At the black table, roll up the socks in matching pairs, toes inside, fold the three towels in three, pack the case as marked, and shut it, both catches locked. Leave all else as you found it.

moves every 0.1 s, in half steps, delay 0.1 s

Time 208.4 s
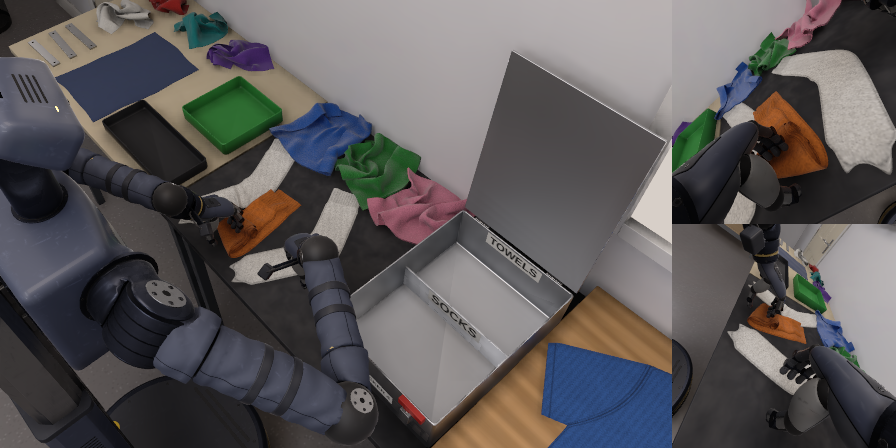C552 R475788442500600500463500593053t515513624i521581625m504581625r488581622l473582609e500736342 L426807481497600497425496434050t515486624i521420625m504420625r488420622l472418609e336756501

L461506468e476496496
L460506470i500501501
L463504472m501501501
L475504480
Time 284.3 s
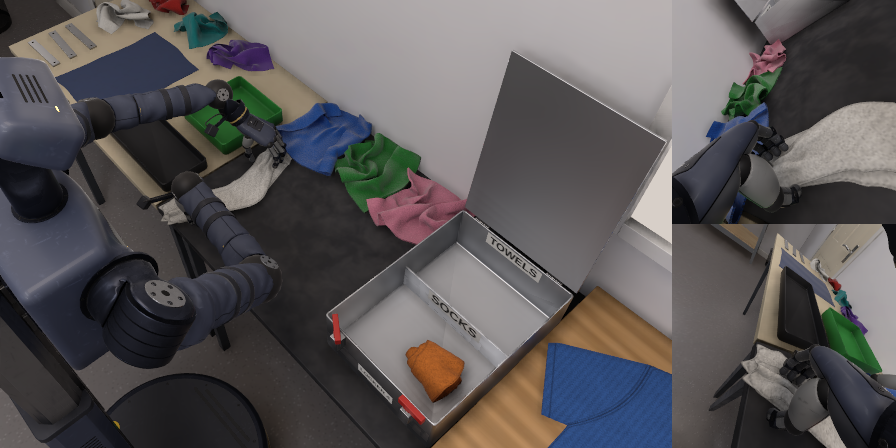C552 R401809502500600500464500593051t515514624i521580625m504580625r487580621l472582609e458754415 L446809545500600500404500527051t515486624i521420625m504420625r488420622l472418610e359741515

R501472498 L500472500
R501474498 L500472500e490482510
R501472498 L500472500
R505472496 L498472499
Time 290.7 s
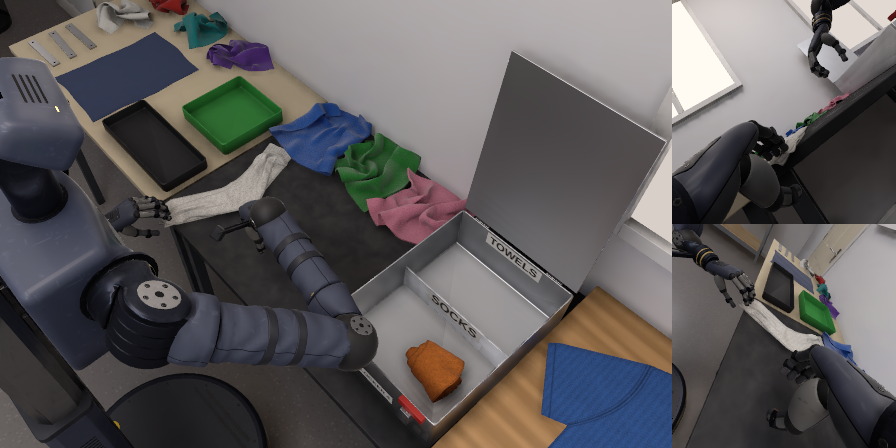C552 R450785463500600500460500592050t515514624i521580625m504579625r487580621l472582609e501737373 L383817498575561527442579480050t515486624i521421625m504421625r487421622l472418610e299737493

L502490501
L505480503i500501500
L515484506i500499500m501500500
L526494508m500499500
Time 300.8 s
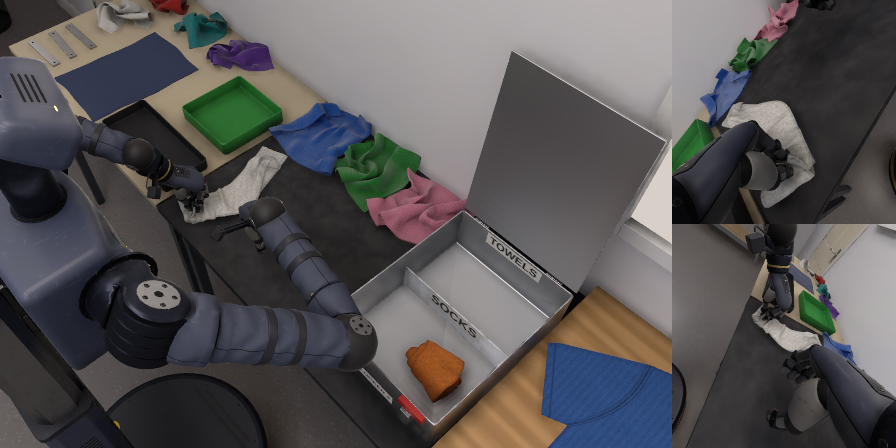C552 R449785463500600500460500592050t515514624i521580625m504579625r487580621l472582609e501737373 L404808505491600497405490469000t514458625i522446627m503446626r488454622l472451610e312726511

L502504501503500485500t503486493i498507496m501500498r499490501l499494500
L500504500504500483500t501508499i498491499m501489499r499481501l499482501
L500504500504500483500t500520500i498487499m500484500r500479500l501479500
L503502502505500482500t501522501i498484500m500486500l501484499
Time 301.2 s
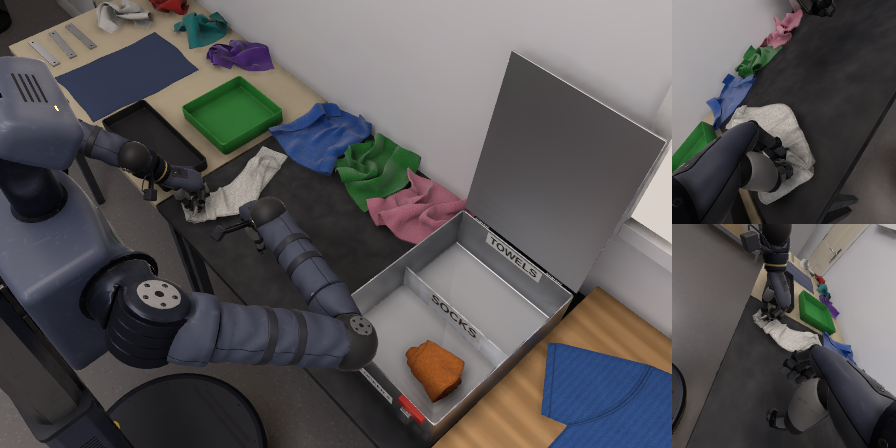C552 R449785463500600500460500592050t515514624i521580625m504579625r487580621l472582609e501737373 L404809506498600500405498470000t514458623i522444626m504442625r487443623l471443610e310725509

L502500501505500482500t500520501i499488500r501492499l501492499
R500500500 L502498501505500482500t500513500i499494500
L500498500505500482500i500499500
L500500500505500486500
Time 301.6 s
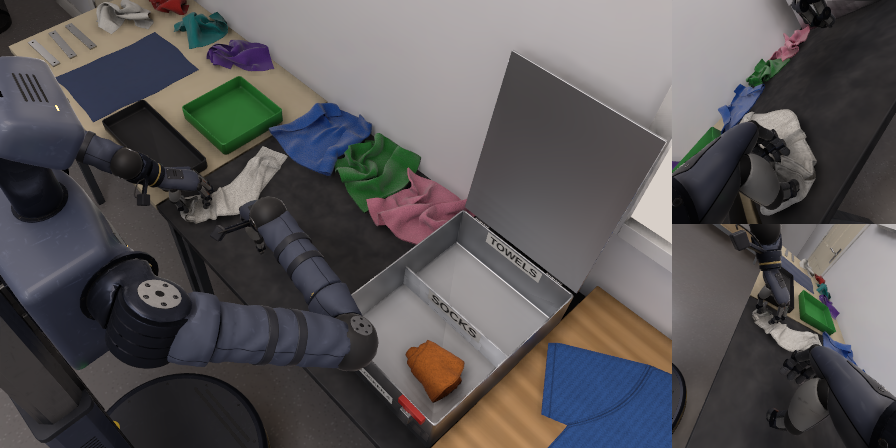C552 R450785463500600500460500592050t515514624i521580625m504579625r487580621l472582609e501737373 L406808506512599503405512470038t515481624i521429626m504428625r488428622l472427609e307725507

L503500500504500488500t501502500
L504500501t501500501
L504500501t501498501
L506502502t501497501
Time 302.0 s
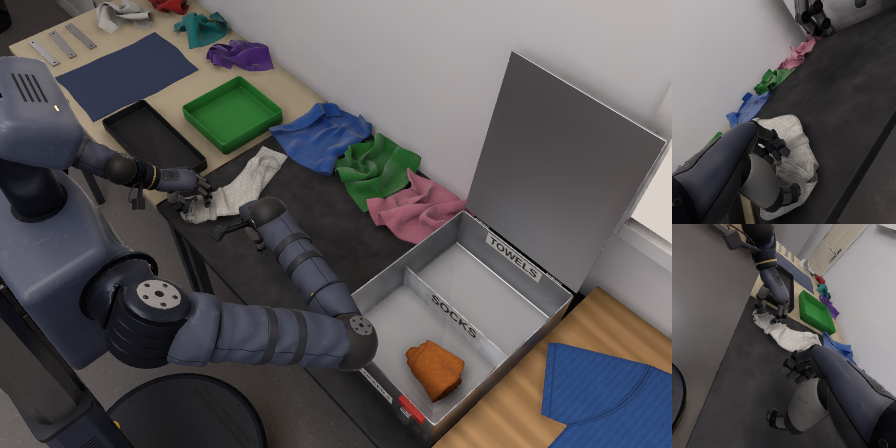C552 R450785463500600500460500592050t515514624i521580625m504579625r487580621l472582609e501737373 L406808506520598506407521471041t515484624i521429626m504428625r488428622l472427609e304726505

L508502503t501496500
Lt501496500
hold
Lt500497500
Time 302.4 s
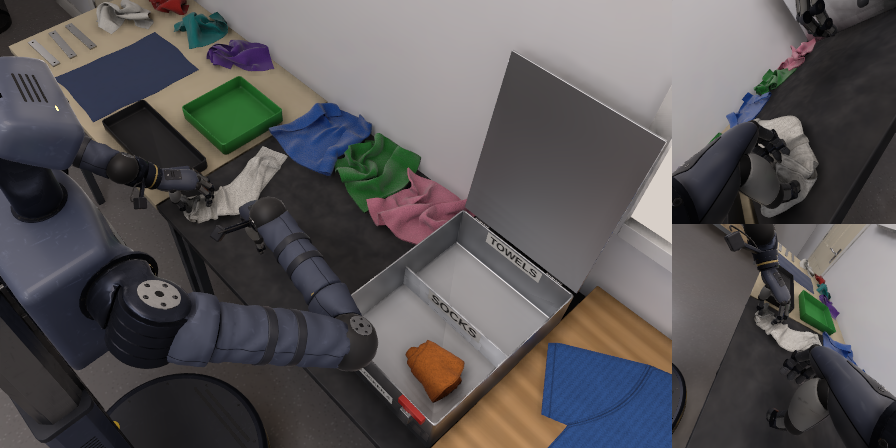C552 R450785463500600500460500592050t515514624i521580625m504579625r487580621l472582609e501737373 L407808506520598506407521471037t516480624i521429626m504428625r488428622l472427609e305727505

hold
hold
Lt499499500
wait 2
L502498501502500494500t500503500i500496500m500497500r500496500l500496500
L502496501504500488500t500507500i500494500m500495500r500494500l500494500
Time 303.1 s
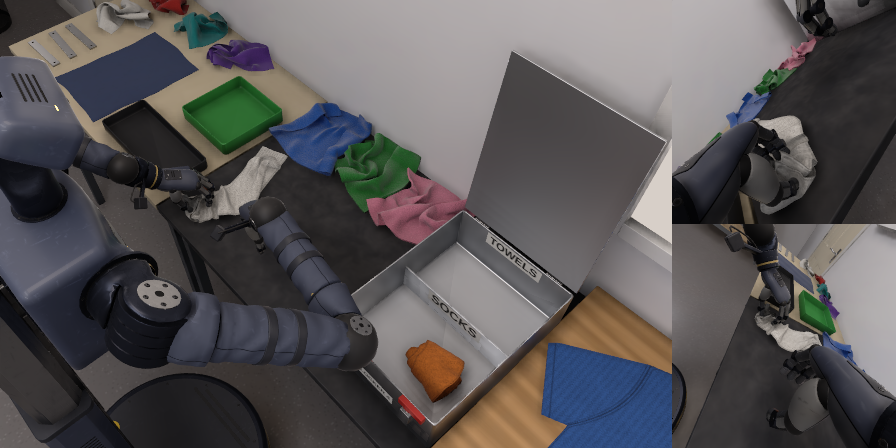C552 R450785463500600500460500592050t515514624i521580625m504579625r487580621l472582609e501737373 L407808506520598506407521471034t515477624i521429626m504428625r488428622l472426609e305727505

L503496500506500480500t500508500m500495500
L501494498508500474500e471530458
L499492494510500468500t500504500
L499492494510500465500
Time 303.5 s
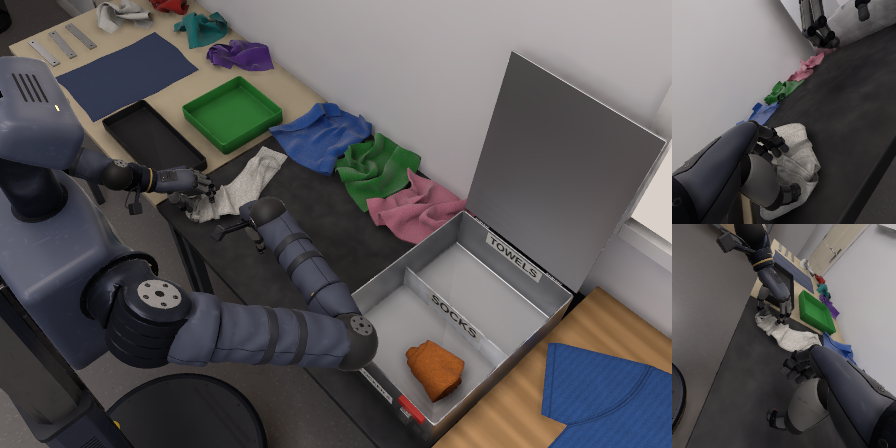C552 R450785463500600500460500592050t515514624i521580625m504579625r487580621l472582609e501737373 L409806507536593511411537472047t515485624i521423626m504423625r488422622l472421609e301731499

L492496497510500468500
L487498501509500472500
L483502500509498472500t500499500
L484502499509498470500
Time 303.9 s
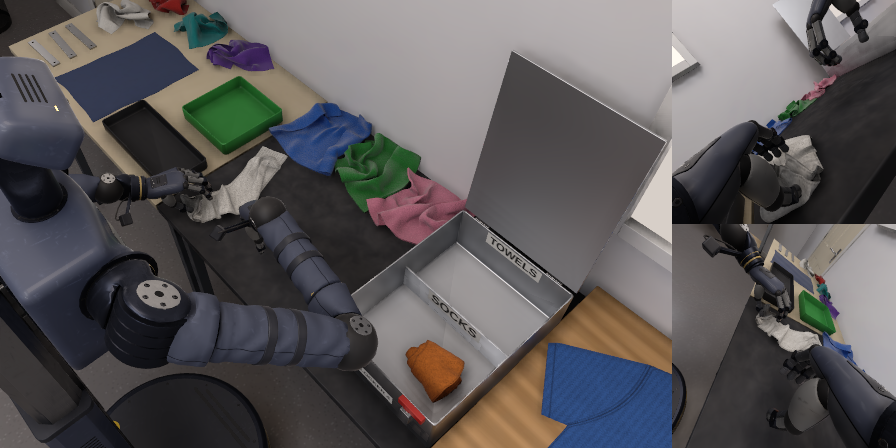C552 R449785463500600500460500592050t515514624i521580625m504579625r487580621l472582609e501737373 L408804506555582517422558476048t515486624i521423626m504422625r488422622l472421609e293749470

L485502497511498466500t500499500
L490500498511500464500
L490500498511500464500
L492498497511500464500t500501500e552528463
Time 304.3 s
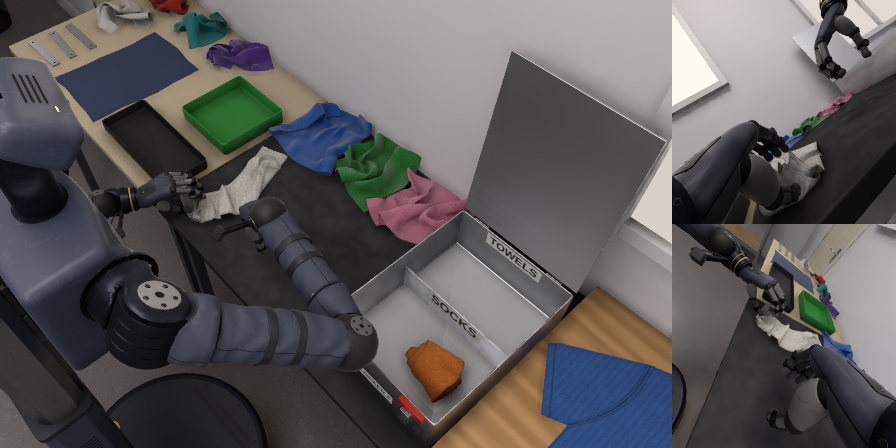C552 R450785463500600500460500592050t515514624i521580625m504579625r487580621l472582609e501737373 L405804506573564523439577481046t515484624i521423626m504422625r488422622l472421609e307766436

L494498498509500470500e534518487
L499498502506500485500
hold
L502500501
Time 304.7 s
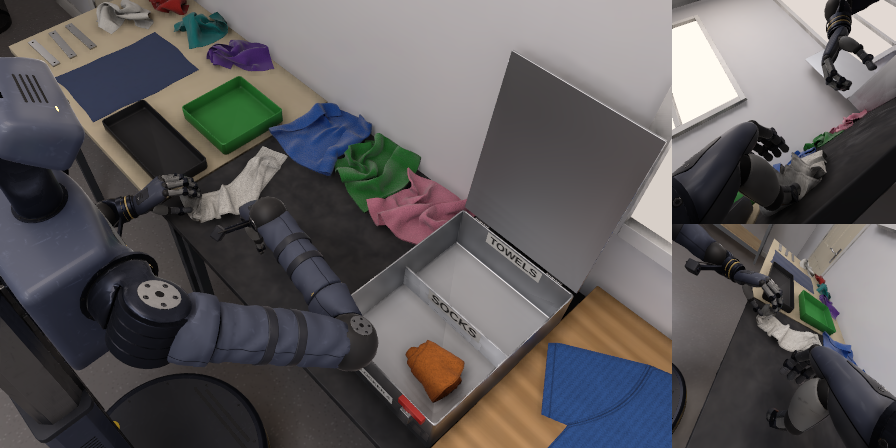C552 R450785463500600500460500592050t515514624i521580625m504579625r487580621l472582609e501737373 L404803505583550526452587485046t515484624i521423626m504422625r488422622l472421609e315770431

hold
hold
hold
Lt501500500
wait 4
L498502499500500497500t500494500i500507500m500506500r500506500l500505500e499500502
L497504498501500496500t499488500i500513500m500512500r500512500l500511500e497498505
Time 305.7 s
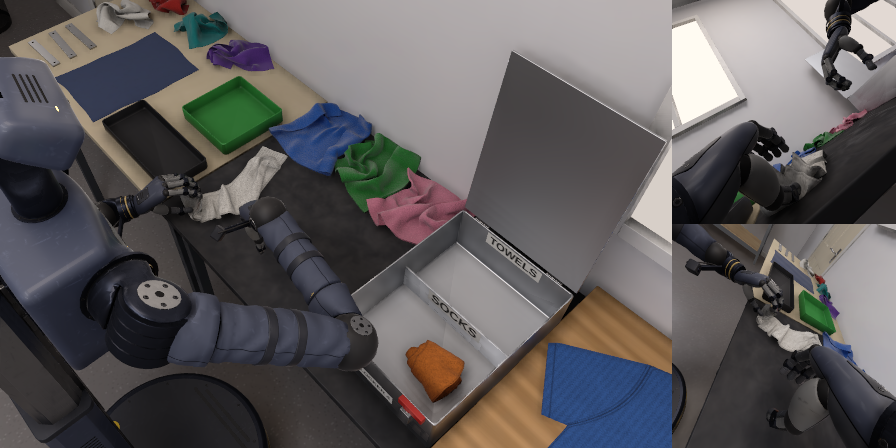C552 R450785463500600500460500592050t515514624i521580625m504579625r487580621l472582609e501737373 L404803506583550526452587485046t516484624i521423626m504423625r488422622l472421609e315770431

L497506498t499489500i500513500m500512500r500512500l500511500e494498508
L497506500t500490500i500510500m500512500r500512500l501512500e492496509
L497506500498498506500t500491500i500507500m500505500r500505500l501506500
L500504500496498512500t500497500m500505500r500505500l500505500
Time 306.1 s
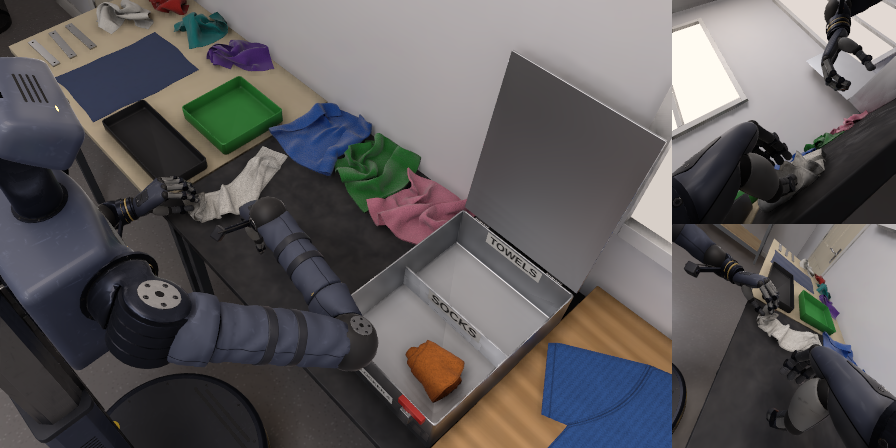C552 R450785463500600500460500592050t515514624i521580625m504579625r487580621l472582609e501737373 L404804505583549526454587485017t515470624i521438626m504438626r488437622l472436610e313770433

L503504500495500518500t500496500
L503504500493502524500t500495498i500505498m500502499r500508500l500508500
L503504502491500530500t501485495i500510496m500504498r500508500
L503502502489500534500t502482494i500512496m500505498l501506499
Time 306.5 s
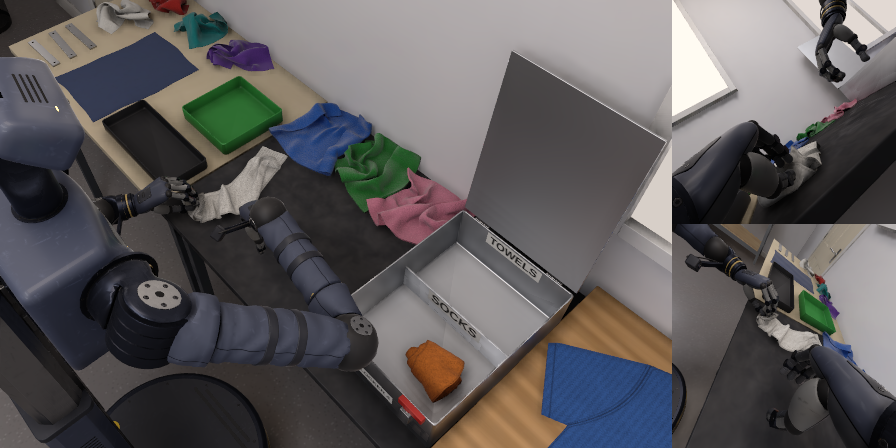C552 R450785463500600500460500592050t515514624i521580625m504579625r487580621l472582609e501737373 L404806505575562524441578482006t515464623i521444625m504441625r488444622l472442610e308766435

L504502501488500535500t501490496i500506498
L504502501489500536500t501496499i499504499m500501500l500501500
L504500501489500536500t501499500i499503499r500501500l500501500
L507500500489500534500t501502501i500502500m500499501
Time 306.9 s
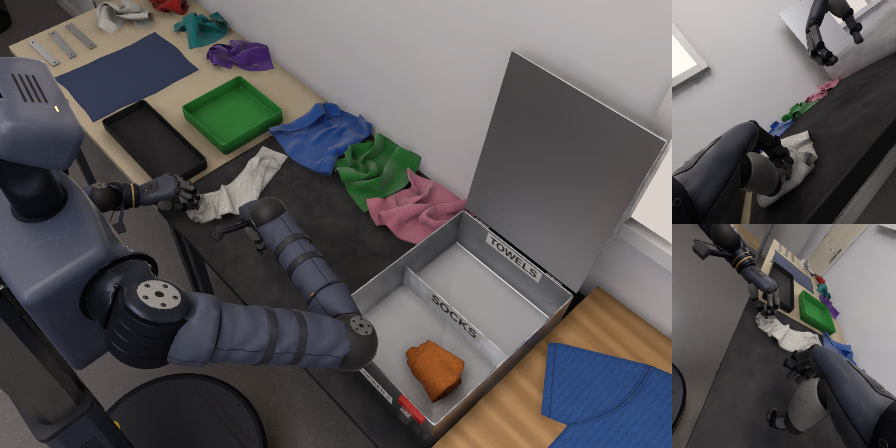C552 R450785463500600500460500592050t515514624i521580625m504579625r487580621l472582609e501737373 L404807505556581518423558476000t515457621i521447624m504445624r488448622l473446609e295756454

L509500501489500534500t501503501r500502500l500501500
L508500503489500536500t501503501i500501500m500499501l500501500e545396670
L503502507490500539500t500503501e555416628
L499504504490500539500t500503501
